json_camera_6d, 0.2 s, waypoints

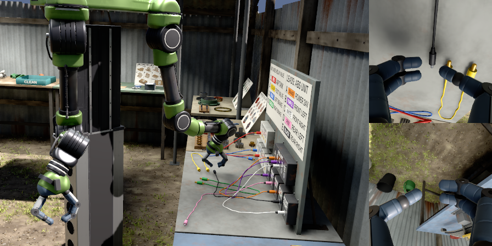R -368 292 1143, 10 99 2, 83 -10 55, 25, tips 0 -21 130, 12 20 131, -12 20 131. L 165 233 2109, 6 92 39, -100 6 0, 25, tips 0 21 130, 12 -21 130, -12 -21 130. Base. Camera 766, 5 -97 -24
{"right": {"position": [-0.368, 0.292, 1.143], "rotation": [-0.550, 0.042, 0.834, 0.828, -0.097, 0.552], "gripper": 0.025, "thumb": [0.000, -0.021, 0.130], "index": [0.012, 0.020, 0.131], "middle": [-0.012, 0.020, 0.131]}, "left": {"position": [0.165, 0.233, 2.109], "rotation": [0.023, 0.392, -0.920, -0.998, 0.064, 0.002], "gripper": 0.025, "thumb": [0.000, 0.021, 0.130], "index": [0.012, -0.021, 0.130], "middle": [-0.012, -0.021, 0.130]}, "base": [0.000, 0.000, 0.000]}

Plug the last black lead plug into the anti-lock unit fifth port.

{"right": {"position": [-0.368, 0.292, 1.143], "rotation": [-0.550, 0.041, 0.834, 0.829, -0.097, 0.551], "gripper": 0.024, "thumb": [0.000, -0.021, 0.130], "index": [0.012, 0.021, 0.130], "middle": [-0.012, 0.021, 0.131]}, "left": {"position": [0.166, 0.248, 2.113], "rotation": [0.023, 0.391, -0.920, -0.998, 0.064, 0.002], "gripper": 0.025, "thumb": [0.000, 0.022, 0.129], "index": [0.012, -0.021, 0.130], "middle": [-0.012, -0.021, 0.130]}, "base": [0.000, 0.000, 0.000]}
